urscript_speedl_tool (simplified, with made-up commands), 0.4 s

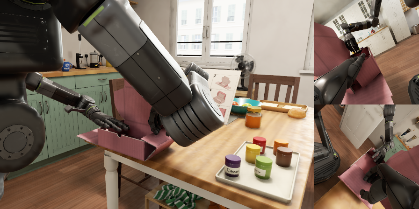R 20 268 750, 2 100 5, -91 0 41, 27, tips 15 25 124, 21 66 124, 4 68 125, -12 70 122, -27 72 109. L -197 352 866, 29 87 -40, -76 46 46, 26, tips 51 -106 74, 26 -140 101, 4 -154 101, -17 -145 98, -40 -123 86. Base. Camera 353, 0 22 97, 100 -1 0

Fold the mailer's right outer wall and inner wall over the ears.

right: speedl(in_tool([0.002, 0.000, 0.014, 0.00, 0.00, 0.00]), a=5)
right: rq_move(168)
right: set_thumb([0.000, 0.000, 0.000])
right: set_index([-0.003, 0.010, 0.003])
right: set_middle([0.000, 0.000, 0.000])
right: set_ring([0.000, 0.000, 0.000])
right: set_little([0.000, 0.000, 0.000])
left: speedl(in_tool([0.001, 0.000, 0.000, 0.00, 0.00, 0.00]), a=5)
left: rq_move(180)
left: set_thumb([0.004, 0.006, 0.002])
left: set_index([0.000, 0.000, 0.000])
left: set_middle([0.000, 0.000, 0.000])
left: set_ring([0.000, 0.000, 0.000])
left: set_little([-0.003, -0.002, -0.002])
set_base([0.000, 0.000, 0.000])
